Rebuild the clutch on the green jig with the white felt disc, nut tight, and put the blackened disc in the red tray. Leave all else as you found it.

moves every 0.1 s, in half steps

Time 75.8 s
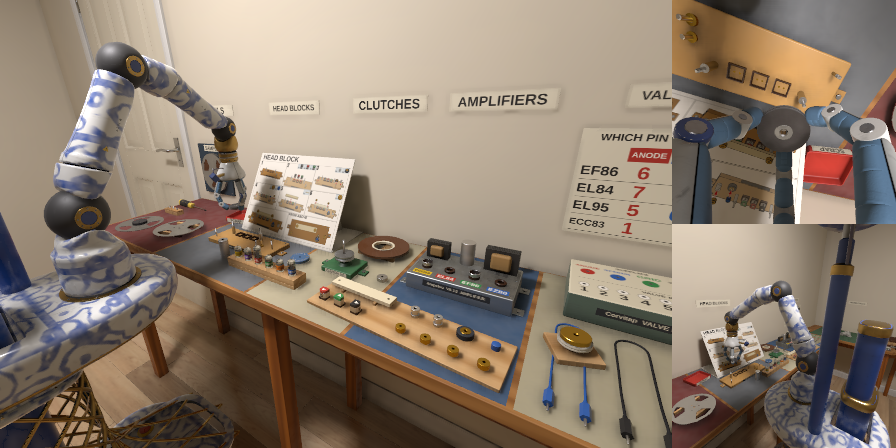C521 R410579514500600500430500571046t500469646i527515646m473515646e381477449

hold
hold
R493500509
R484500521500502500500
R474498539500504500500
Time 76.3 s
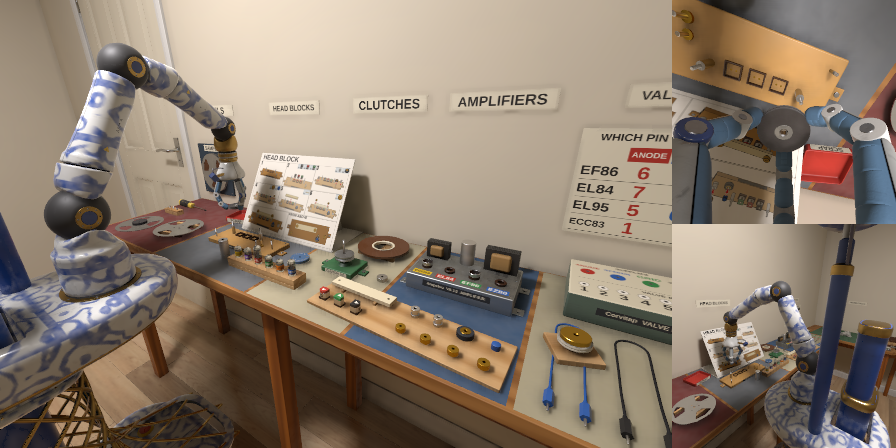C521 R409579516500600500430500572046t500469646i527515646m473515646e381477450

R466500553500504500500
R456500568500506500500
R449500579500506500500
R450500588500506500500
R459500592502508499500
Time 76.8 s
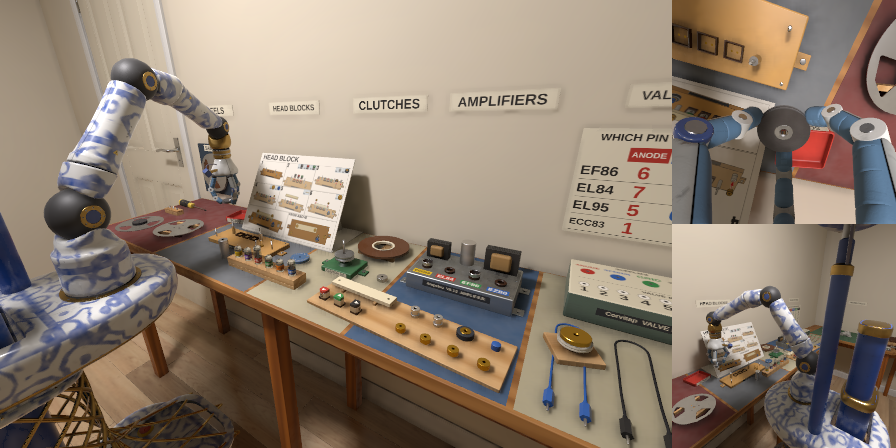C521 R397579535500600499434501575046t500469646i527515646m473515646e379484462

R475500596503508501500
R490502597503506501500
R503512589503506501500
R510526573502506499500
R510544552502506499500
